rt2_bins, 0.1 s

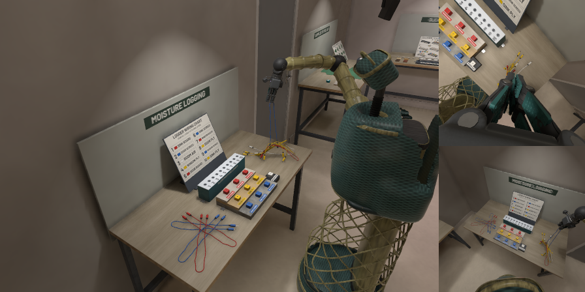R 632 -280 460, 20 8 -98, 32 -95 -1, 2. Base. Camera 210 1427 1166, 36 -77 -52, -92 -40 -5

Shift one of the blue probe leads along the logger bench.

0 128 128 128 128 128 128 252 128 128 128
